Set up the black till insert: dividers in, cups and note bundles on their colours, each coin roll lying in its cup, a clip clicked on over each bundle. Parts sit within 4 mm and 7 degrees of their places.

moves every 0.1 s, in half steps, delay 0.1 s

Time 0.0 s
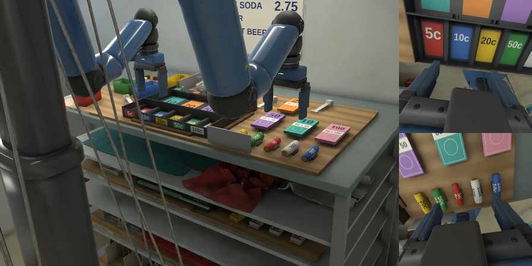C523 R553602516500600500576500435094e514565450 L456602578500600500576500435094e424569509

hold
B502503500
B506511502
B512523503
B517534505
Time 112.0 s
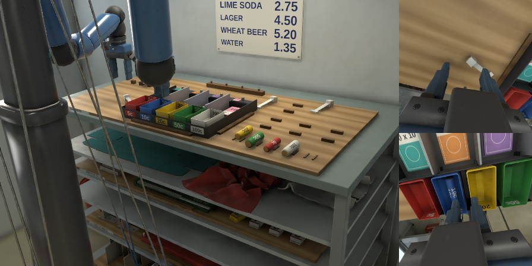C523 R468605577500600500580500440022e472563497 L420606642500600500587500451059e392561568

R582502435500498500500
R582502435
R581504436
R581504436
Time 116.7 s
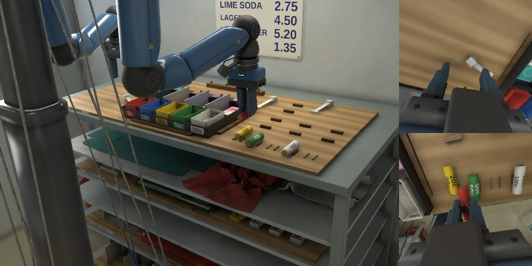C523 R527606531501600499580499440018e465563483 L420606642500600500587500451059e392561568

R414502567
R414502567
R414502567
R414500567
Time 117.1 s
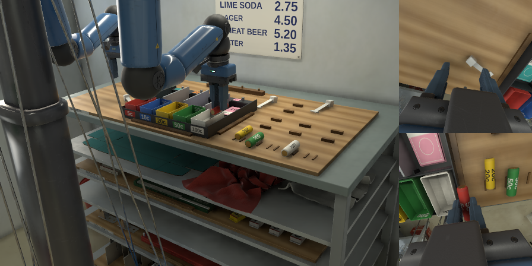C523 R508606546501600500580499440018e466562479 L420606642500600500587500451059e392561568

R414500567
R414500570
R414502570
R412502569
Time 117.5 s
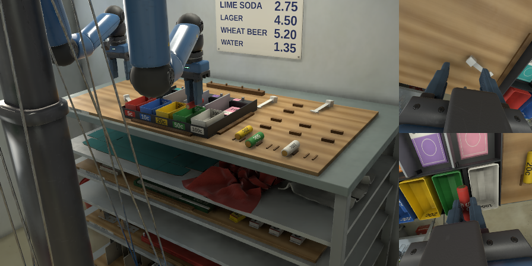C523 R489606560501600500580499440018e471563483 L420606642500600500587500451059e392561568

R412500569
R414500567
R414500567
R412500569
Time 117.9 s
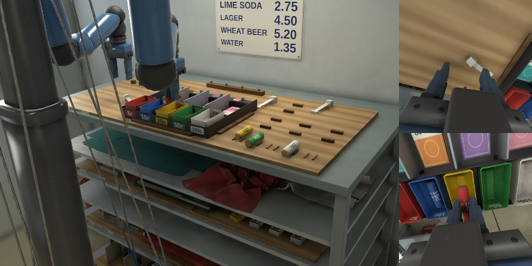C523 R470606575501600500580499440018e472563495 L420606642500600500587500451059e392561568

R412500569
R414500567
R416502567
R432510554
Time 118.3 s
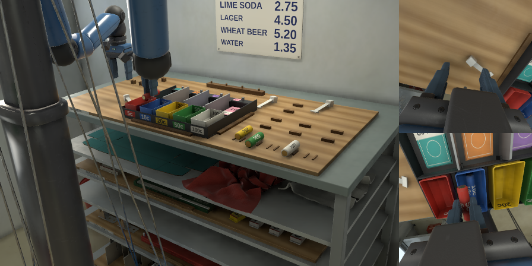C523 R449607592501600500580499440018e466559515 L420606642500600500587500451059e392561568

R452516536
R477512517
hold
hold
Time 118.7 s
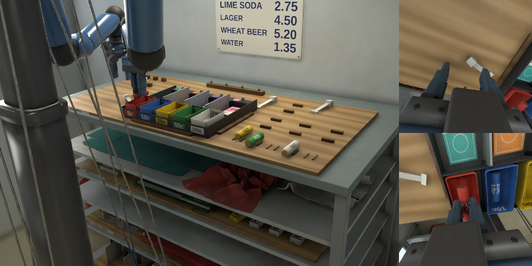C523 R443609597500600500580500440018e463557520 L420606642500600500587500451059e392561568

hold
hold
R499518502
R499536502
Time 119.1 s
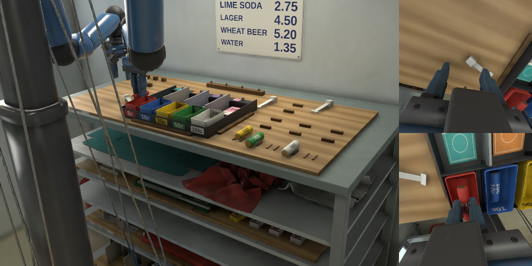C523 R443611597500600500580500440018e463557520 L420606642500600500587500451059e392561568

R498540499
R498536499
R501530498
R501520498
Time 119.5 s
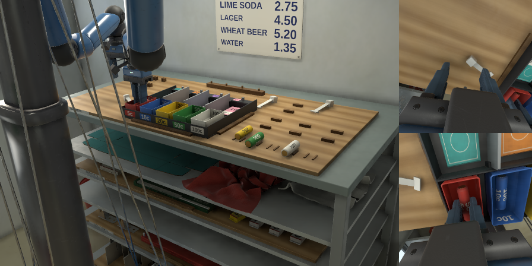C523 R443619597500600500580500440018e463557520 L420606642500600500587500451059e392561568

R500510500
R500502500500498500510
R500498500500498500503
hold
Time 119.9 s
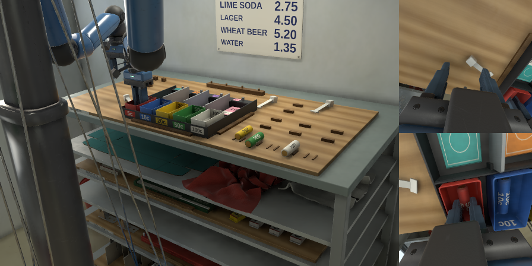C523 R443621597500600500581500441018e463557520 L420606642500600500587500451059e392561568

hold
hold
hold
hold
R500480500 L501500498500490500481
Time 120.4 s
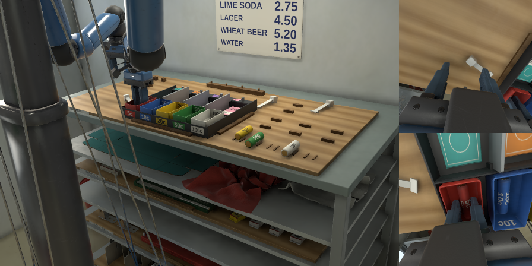C523 R443620597500600500581500441021e463557520 L420606642500600500587500451059e392561568

R501456498 L504500495500480500500
R506434495 L503500492500474500500
R517426485 L504502491500468500500
R542450464 L504502491500466500500
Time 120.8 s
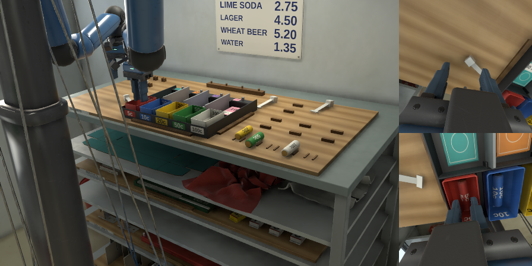C523 R443612596500600500581500441021e464557519 L420606641500600500593500463059e392562568

R568482444500500500515 L504502491500466500500
R582498435 L506500492500466500500
R584502433 L506500492500466500500
R582504435 L504502491500466500500
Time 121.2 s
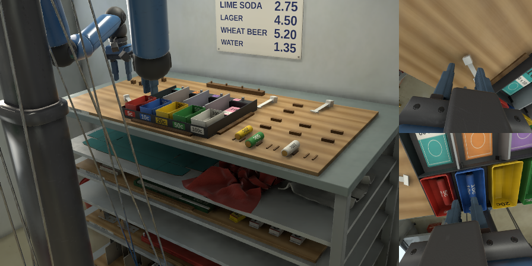C523 R456605586500600501581501441028e469561508 L421606639500600500599500488040e391562566

R581504433 L503504492500466500500
R581504433 L502504494500466500500
R581504433 L504504495500466500500
R582504435 L504504495500466500500
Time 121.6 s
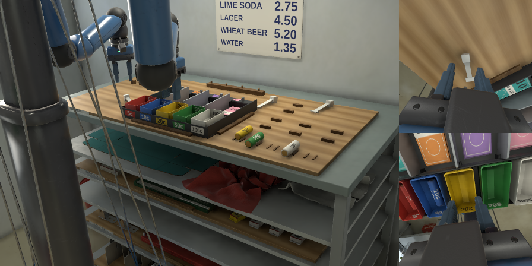C523 R477606570499600501581501441036e472563489 L422607637500600500598500518040e391562565

R582502435498498499500 L504508495500468500500
R582502435 L504516491500470500500
R582504435 L506526489500476500500
R582504435 L504538491500486500500
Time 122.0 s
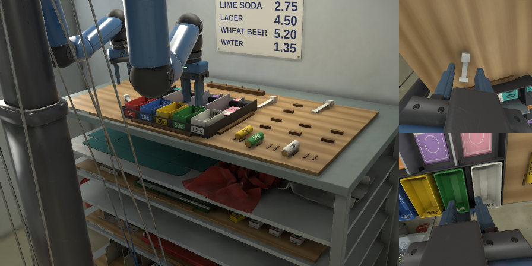C523 R495606555499600500581501442036e469563480 L423610636500600500591500541040e391562563

R580504435 L501542496
R581502436 L500528500
R581506436
R572522445
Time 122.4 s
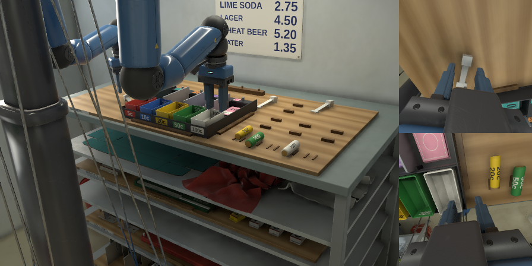C523 R510607542499600501581501442036e465562478 L424617635500600500589500545040e390562563

R557540455
R532550474
R512550491
R503530500
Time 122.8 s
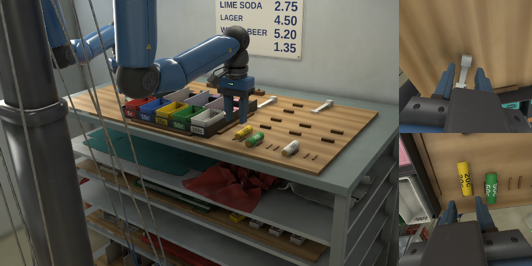C523 R522615533499600500581501442036e463562479 L424617635500600500590500545040e390562563

hold
hold
R500500500
R502500504
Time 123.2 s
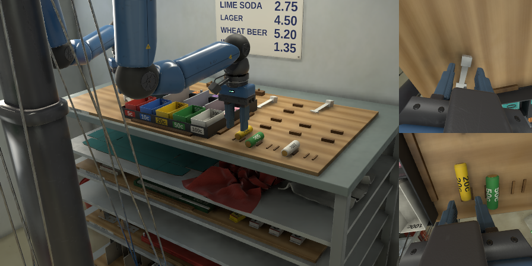C523 R522618533500600500581500442036e463562479 L424617635500600500590500545040e390562563

R514500518
R525502529500502500500
R525510529500504500500
R517520523
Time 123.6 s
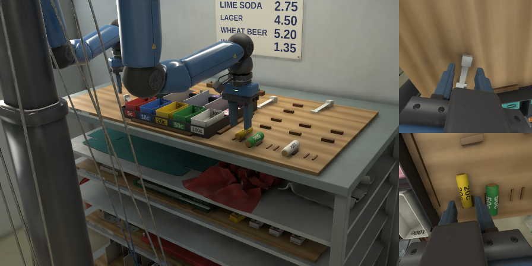C523 R526618537500600500581500441036e466563482 L424617635500600500590500545040e390562563

R509526512
R502528501
R501518498
hold
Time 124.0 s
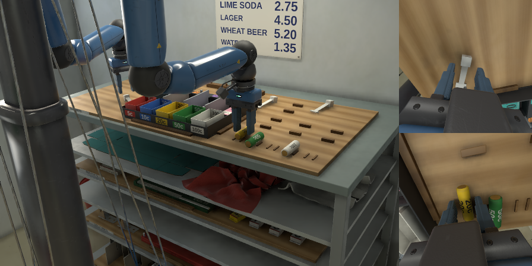C523 R528624539500600500580500440036e469563485 L424617635500600500590500545040e390562563

hold
hold
R499500502500500500481
hold
hold
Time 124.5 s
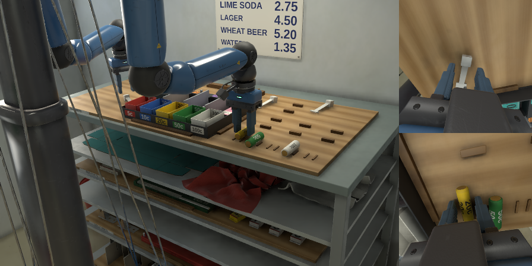C523 R528624539500600500580500440036e469563485 L424617635500600500590500545040e390562563

hold
hold
hold
R500484497500500500494
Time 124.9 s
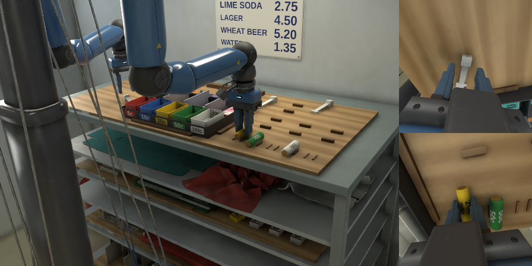C523 R528624539500600500580500440021e469563485 L424617635500600500590500545040e390562563

R500456497
R494432505
R479416514
R457426527
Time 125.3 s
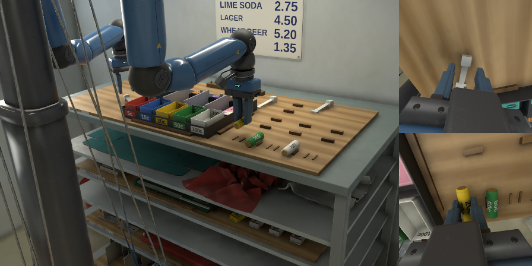C523 R526611541500600500580500440021e469563485 L424617635500600500590500545040e390562563

R433458542
R417486553
R412498556
R410500555
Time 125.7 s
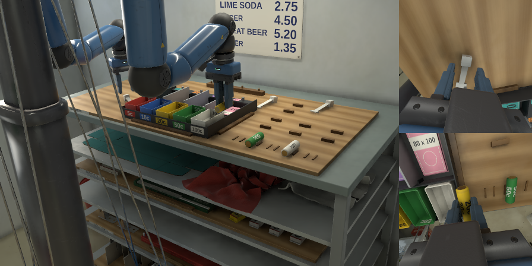C523 R509606551501600500580499440021e470563483 L424617635500600500590500545040e390562563

R409500557
R411502558
R411502558
R412500556
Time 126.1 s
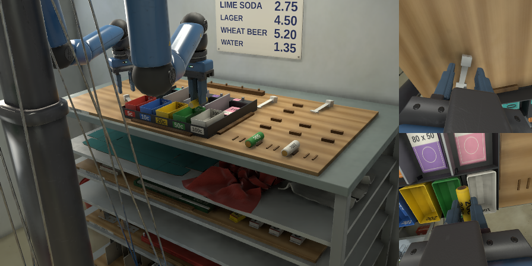C523 R490606563501600500580499440021e472563487 L424617635500600500590500544040e390562563

R411500558
R422506549
R443516535
R466516522
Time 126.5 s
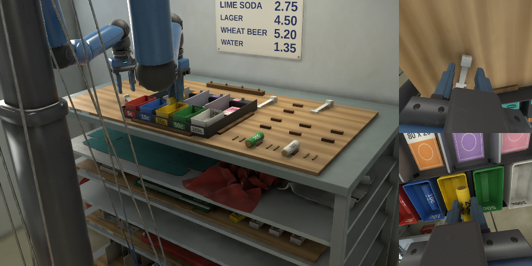C523 R473608574500600500580500440021e472563495 L424617635500600500590500545040e390562563

R487508508
hold
hold
hold
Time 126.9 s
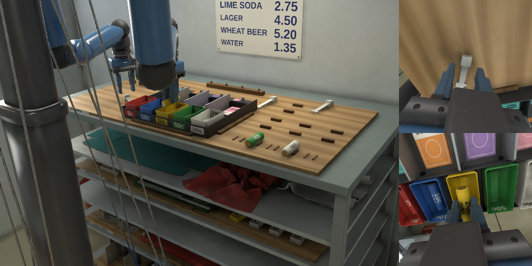C523 R472609575500600500580500440021e472563496 L424617635500600500590500545040e390562563

R499518502
R499536502
R500542500
R501538498
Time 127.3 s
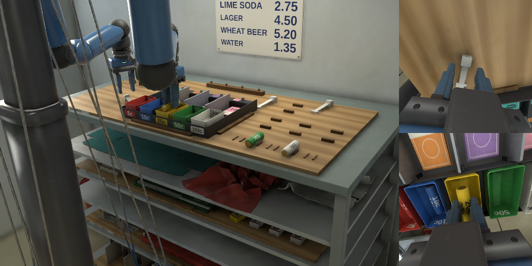C523 R472614575500600500580500440021e472563495 L424617635500600500590500545040e390562563

R501530498
R500520500
R500510500
R500502500500500500510
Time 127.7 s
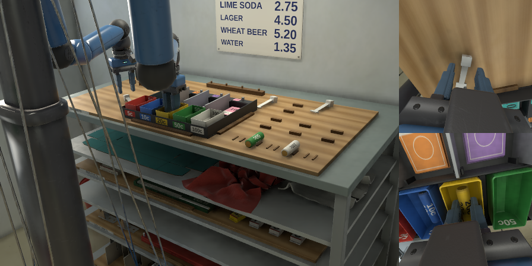C523 R472621575500600500580500440021e472563495 L424617635500600500590500545040e390562563

R500500500500500500504
hold
hold
R498498499500500500497
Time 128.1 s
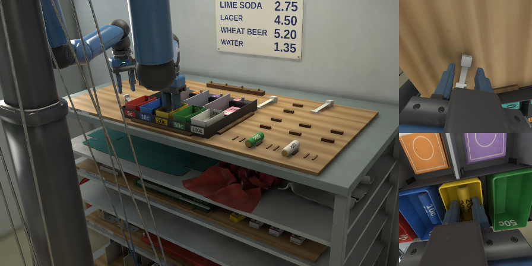C523 R472621575500600500580500440025e472563495 L424617635500600500590500545040e390562563

hold
hold
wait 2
R500478500
R503456500
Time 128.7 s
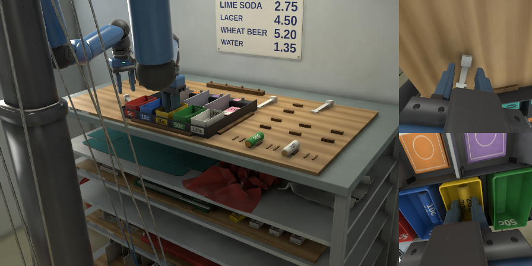C523 R472620575500600500580500440023e472563495 L424617635500600500590500545040e390562563

R509436494
R518428486
R542450464
R568482444498500499515
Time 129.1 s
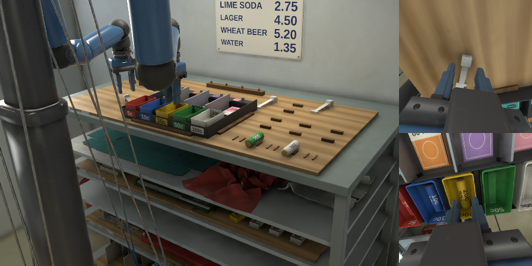C523 R475606573500600501580501440023e472563493 L424617635500600500590500545040e390562563

R581500433
R584504433
R584504433
R582504435
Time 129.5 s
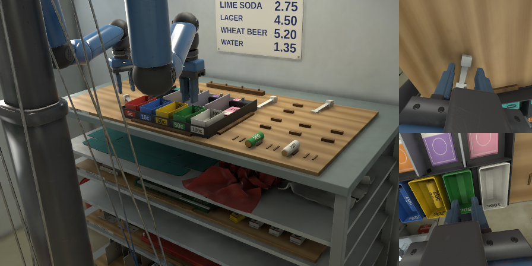C523 R490605560500600500580500440026e471563484 L424617635500600500590500545040e390562563

R581504433
R582504435
R582504435
R582504435
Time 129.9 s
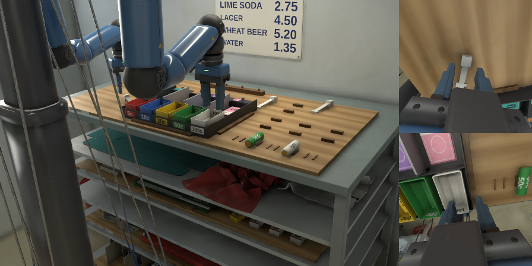C523 R510606544500600500580500440038e466562479 L424617635500600500590500545040e390562563

R584504433
R582508435
R572520442
R558536454
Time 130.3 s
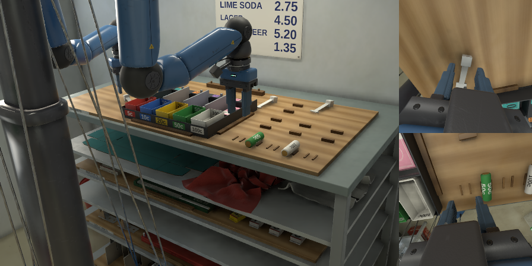C523 R526607532500600500580500440038e465563482 L424617635500600500590500545040e390562563

R533548473
R513550490
R502530497
R500510500500500500500
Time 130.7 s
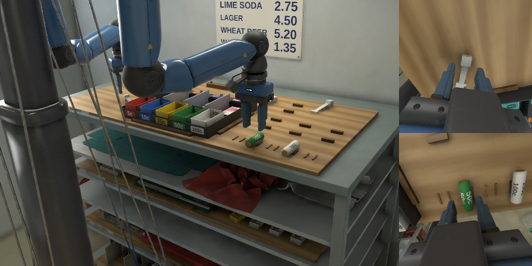C523 R534617525500600500580500440038e466563484 L424617635500600500590500545040e390562563

hold
hold
R501512498
R501526496
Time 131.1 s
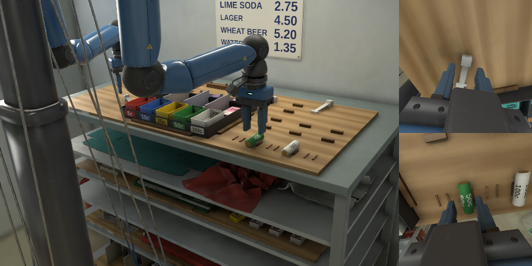C523 R534618525500600500580500440038e466563484 L424617635500600500590500545040e390562563

R501528496
R500524497
R500514500
hold
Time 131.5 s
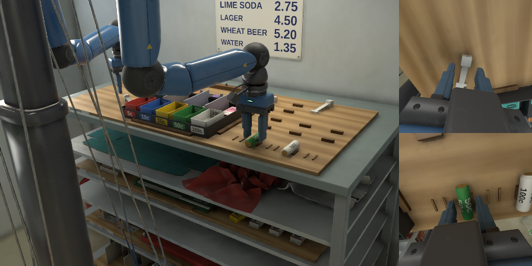C523 R534623525500600500580500440038e466563484 L424617635500600500590500545040e390562563

R500500500
hold
R498500499500500500480
hold
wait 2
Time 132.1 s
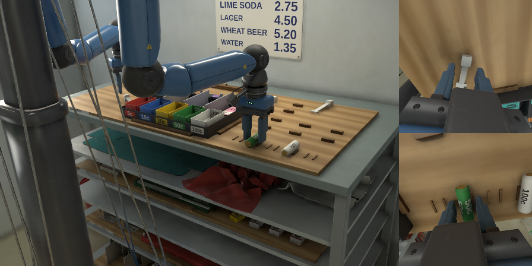C523 R534624525500600500580500440029e465563484 L424617635500600500590500545040e390562563

hold
hold
R500496500500500500494
R500474500
R499446502
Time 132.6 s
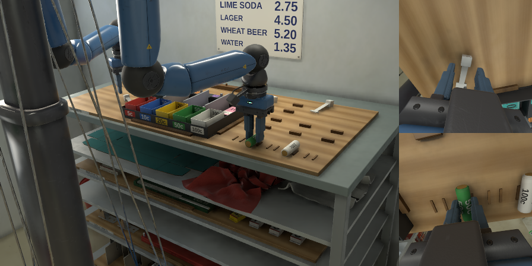C523 R534623525500600500580500440023e465563484 L424617635500600500590500545040e390562563

R490424510
R477418520
R455440536
R434470553
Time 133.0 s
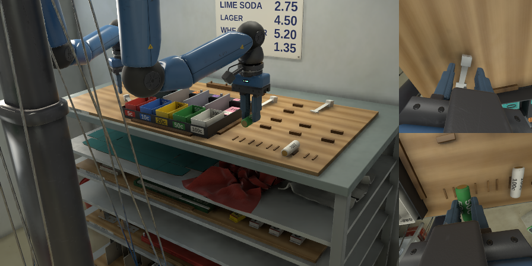C523 R531607528501600500580499440023e466563483 L424617635500600500590500545040e390562563

R426490561
R424498563
R424502563
R424502563
